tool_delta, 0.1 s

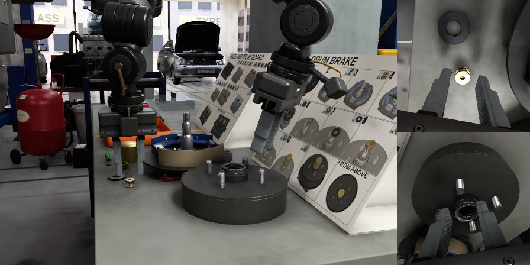R 109 155 648, -27 95 15, -50 0 -87, 32. L -141 239 765, 1 100 0, 97 -1 26, 31. Camera 274, 0 21 98, 100 0 0

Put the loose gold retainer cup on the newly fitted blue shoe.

R500500500 L500500516501500500500
